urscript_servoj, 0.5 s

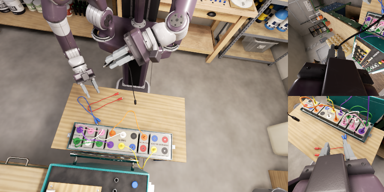R joints 29 7 56 116 -67 -49 -2, 389 -194 159, 62 46 -64, 63 -77 6, 44. L joints -13 2 -5 121 -100 -47 -49, 423 -58 495, 37 -82 -43, 36 55 -75, 11. Torso joints 808. Base. Camera 706 28 873, -42 6 -90, -8 99 11
servoj([0.5107, 0.1144, 0.9701, 2.0236, -1.1704, -0.8626, -0.0368]) # right
rq_move(134) # right
servoj([-0.2205, 0.0376, -0.0898, 2.1172, -1.7404, -0.8231, -0.8610]) # left
rq_move(224) # left
set_torso([0.808])
set_base([0.000, 0.000, 0.0000])

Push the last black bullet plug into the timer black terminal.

servoj([0.2666, 0.1722, 0.8806, 1.9963, -1.1130, -0.6267, 0.1411]) # right
servoj([-0.2217, 0.0378, -0.0894, 2.1180, -1.7404, -0.8212, -0.8612]) # left
rq_move(254) # left
set_base([0.000, 0.000, 0.0002])
